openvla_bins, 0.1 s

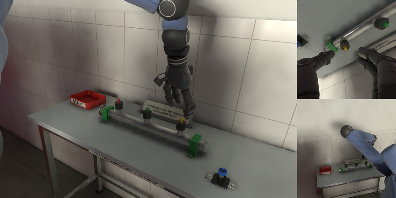R 115 28 757, 14 78 61, -39 -52 76, 62, tips 0 -43 176, 15 42 178, -15 42 178. Base. Camera 1293, 4 -92 -40

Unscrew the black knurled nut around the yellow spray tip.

128 130 129 125 127 130 100 128 131 128 128 126 128 128 126 128 128 128 128
